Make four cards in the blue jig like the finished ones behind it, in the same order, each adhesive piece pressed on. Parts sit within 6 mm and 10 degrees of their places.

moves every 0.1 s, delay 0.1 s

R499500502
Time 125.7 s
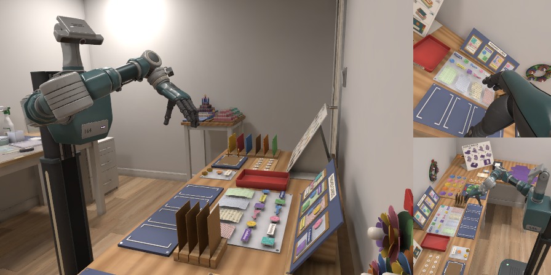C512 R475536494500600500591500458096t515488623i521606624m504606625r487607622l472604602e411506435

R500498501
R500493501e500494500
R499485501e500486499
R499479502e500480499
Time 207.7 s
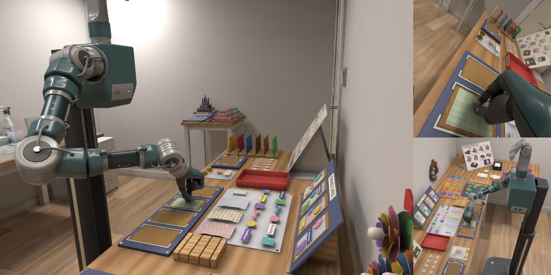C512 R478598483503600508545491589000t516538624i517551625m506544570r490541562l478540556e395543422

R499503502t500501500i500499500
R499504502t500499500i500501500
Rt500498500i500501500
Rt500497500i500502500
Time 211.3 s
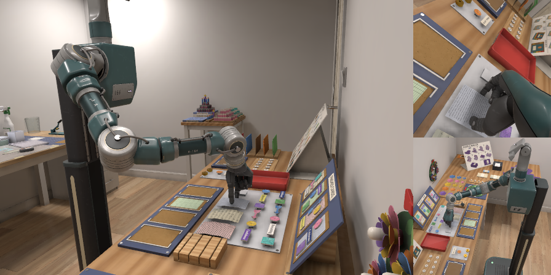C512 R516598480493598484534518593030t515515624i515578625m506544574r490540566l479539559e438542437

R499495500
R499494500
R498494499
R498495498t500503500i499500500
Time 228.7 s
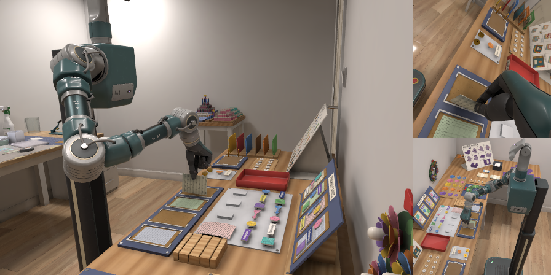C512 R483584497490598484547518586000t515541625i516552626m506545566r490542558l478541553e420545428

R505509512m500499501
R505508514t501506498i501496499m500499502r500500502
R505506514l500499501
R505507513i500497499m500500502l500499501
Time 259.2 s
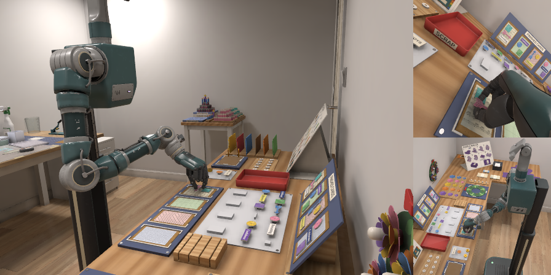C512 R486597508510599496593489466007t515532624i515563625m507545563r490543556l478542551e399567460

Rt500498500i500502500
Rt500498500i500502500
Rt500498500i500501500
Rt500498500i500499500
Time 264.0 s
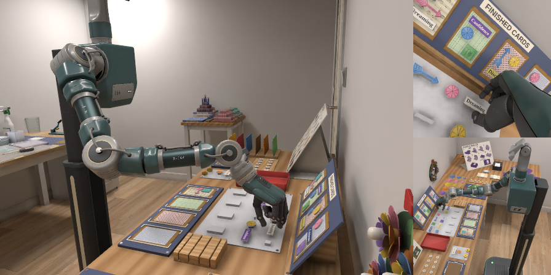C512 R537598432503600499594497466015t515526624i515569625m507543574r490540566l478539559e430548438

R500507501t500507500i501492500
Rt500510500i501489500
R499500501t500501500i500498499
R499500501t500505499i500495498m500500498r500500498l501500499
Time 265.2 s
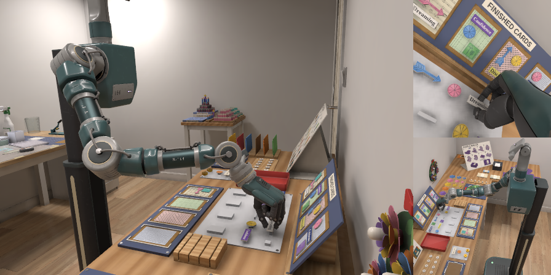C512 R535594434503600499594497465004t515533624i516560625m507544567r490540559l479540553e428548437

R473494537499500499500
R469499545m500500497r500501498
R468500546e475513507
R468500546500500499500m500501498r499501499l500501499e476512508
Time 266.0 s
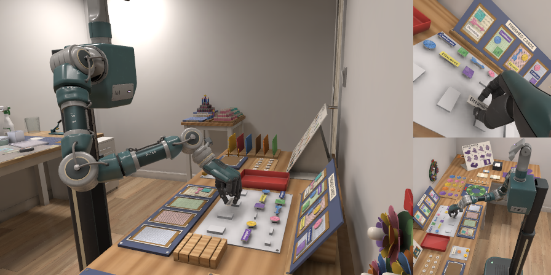C512 R508593468507600497593493465004t515533624i516560625m507545563r490542556l478542551e407560445

R468500546500500499500e481511518
R468500545
R469501545499500499500
R469501545
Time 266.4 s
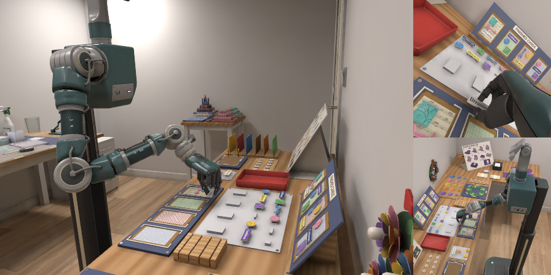C512 R492593489509600496593490465004t515533624i516560625m507545563r490543556l478542551e398564453

R468500545499500499500
R470500542e483505521
R474503538e486504518
R483510525500500500500
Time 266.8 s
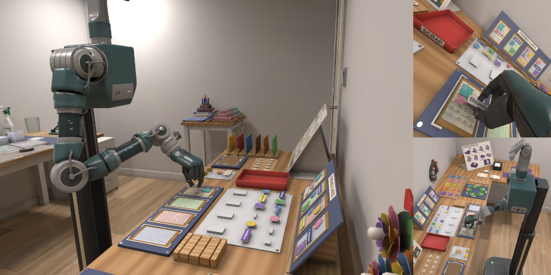C512 R481593504510599496593489465004t515533624i516560625m507545563r490543556l478542551e390567463

R492515512
R497511503
hold
hold
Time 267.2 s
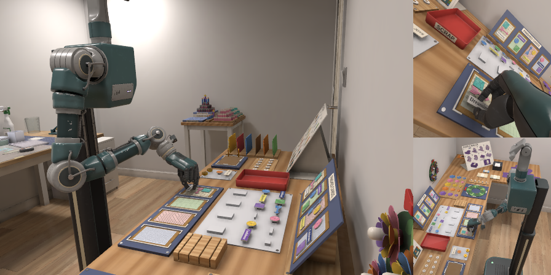C512 R478597507510599496593489465004t515533624i516560625m507545563r490543556l478542551e388567464

R500500501
Rt502507498
hold
R501500501
hold
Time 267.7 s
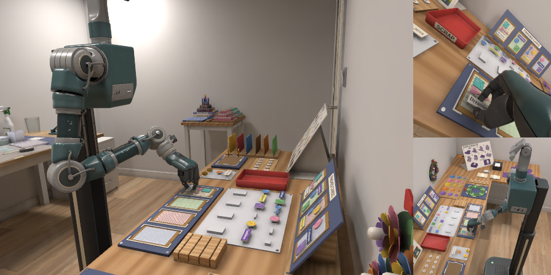C512 R478597507510599496593489465004t516533624i516560625m507545563r490543556l478542551e388567464

hold
hold
Rt500503499i500496499
Rt499500500i500499500
Rt500499500i500501500
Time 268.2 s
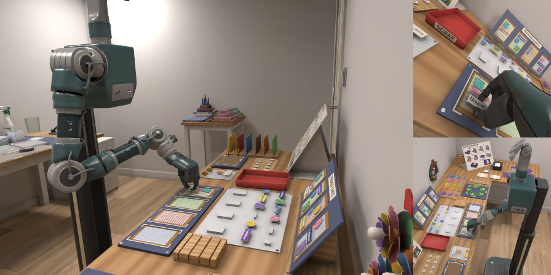C512 R479597507510599496593489465005t516532624i516560625m507545563r490543556l478542551e388567464

Rt500498500i500502500
Rt500498500i500502500
Rt500497500i500502500
Ri500502500m500500502r500499502l500499501
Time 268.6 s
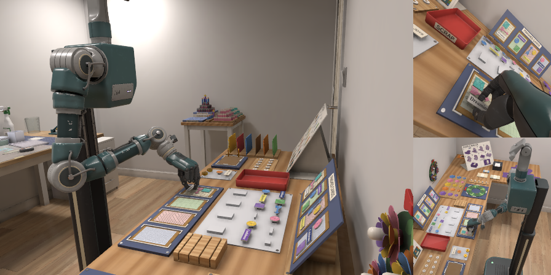C512 R479597507510599496593489465008t516531624i516563625m507545563r490543556l478542551e388567464

Ri500502500m500497504r500498506l501497503
R499499501m500500505r500499505l500499504
R499498501t499499500i499501500m500500504l500499503
R497496501501500503500m499502505r500500502l500500502
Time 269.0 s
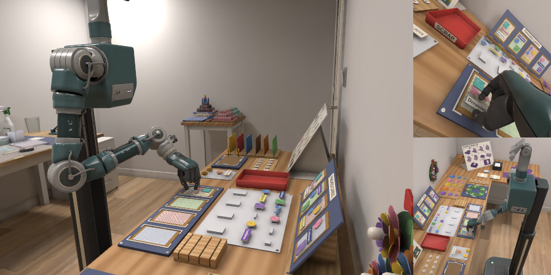C512 R479597507510599496593489465010t516529624i516565625m507544567r490541561l478540554e388567464

R494494502504500510500m499500506r500500502l500501503
R492495503506499514500m500499504r500500502l501501503
R493498503506499514500m500499503r500500502l501500502
R494502502504500510500r500500502
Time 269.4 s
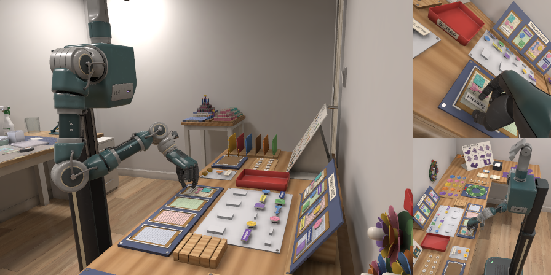C512 R475595507495600501594505465011t515528624i515565625m506543573r490541563l478540558e391568466

R497506501r500500502l500499501
R499507501
Ri500501500r500499501
R499504501500500501500l501500501
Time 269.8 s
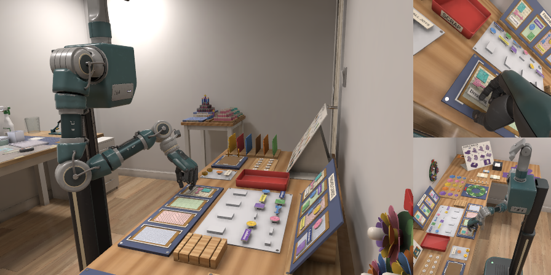C512 R474597507489599504593511465010t515528624i515564625m506543574r490541565l478539559e392568467

hold
Ri500502501
Ri500503501
hold
R499502502t500497500i499507501
R499500502
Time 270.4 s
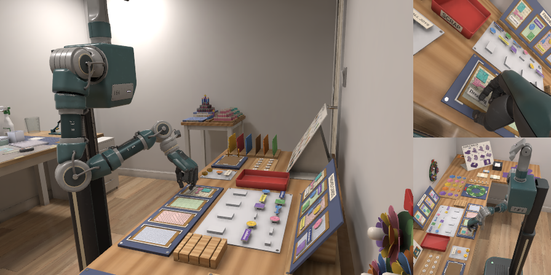C512 R474596507489599504593512465013t515527624i515566625m506543574r490540566l479539560e392568467

R501492499i499507501
R504482493i499506501e509499493
R510481481500500499500i500501500
R517491465499500498500i500497499
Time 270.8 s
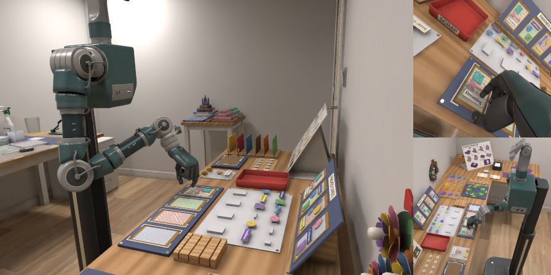C512 R478590501490599504593511465017t515525624i515571626m506543574r490540566l479539560e395568464

R522499454499500497500
R524501452499500497500
R525501452i500499500
R524502452499500498500
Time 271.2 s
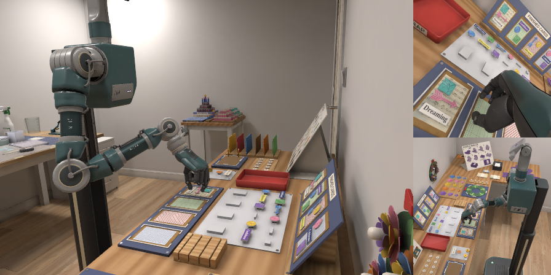C512 R489591481492600503593508465016t515525624i515569625m506543574r490540566l479539560e398564453

R524502452498500497500
R523501452498500497500
R523501452499500497500e508488476
R524501452499500497500e509487477
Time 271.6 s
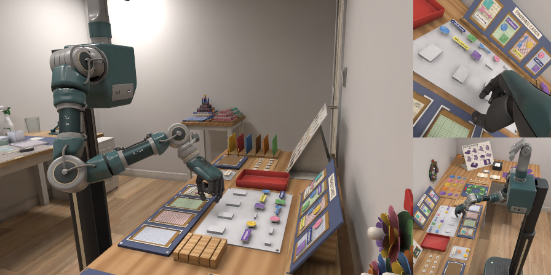C512 R499592462496600501594505466016t515525624i515568625m506543574r490540566l479539560e401560443

R524501452498500497500
R523501453498500497500
R523501453499500497500
R523501452499500497500
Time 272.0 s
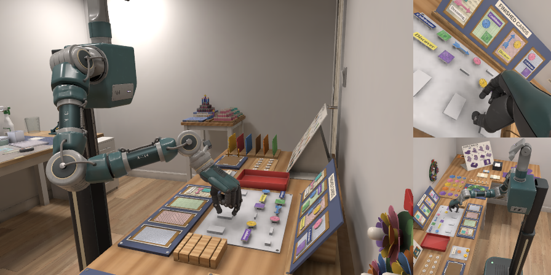C512 R511593442499600500594501466016t515525624i515568625m506543574r490540566l479539560e407555436

R521501457499501497500
R517500466499501498500
R511500478499500498500
R504499491
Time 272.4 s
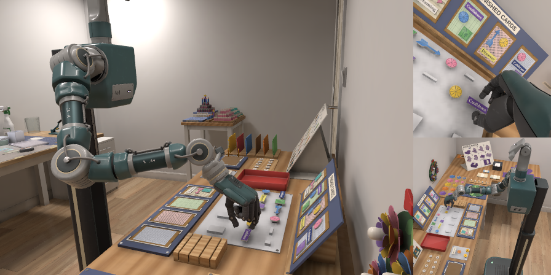C512 R520594426502600499594498465016t515525624i515568625m506543574r490540566l479539560e413551433

hold
hold
hold
hold
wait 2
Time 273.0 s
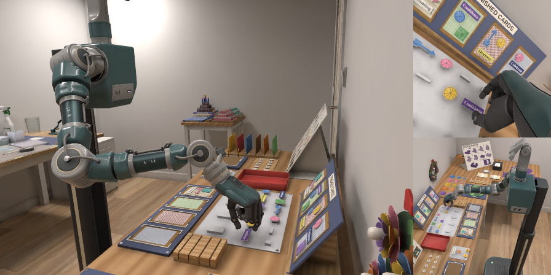C512 R520594426503600499594497465016t515525624i515568625m506543574r490540566l479539560e412551433

R499499502
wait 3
R499505501
R499510501
R499512501
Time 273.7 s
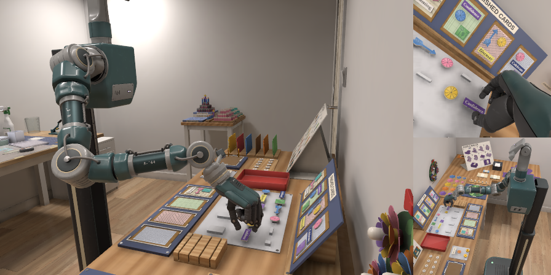C512 R520597426503600499594497465016t515525624i515568625m506543574r490540566l479539560e412551433

R500511501499500500500t500501500i500498500
R500507501t500507500i500492500
R499503502t500510500i501489500
R499500502t500510500i500495500
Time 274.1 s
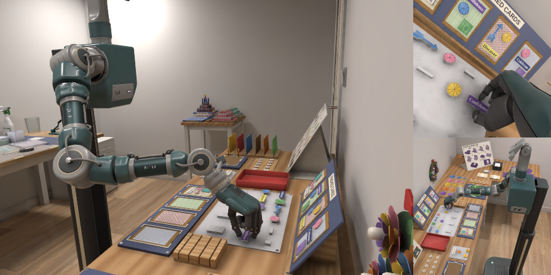C512 R520600426503600498594497465005t515532624i515561626m506543574r490540566l479539560e412552434

Rt500503500i500495500
Rt501500500i501495499
Rt501504498i502491497m500500498r500501498l500500498
Rt501507497i502490496m500500497r500500497
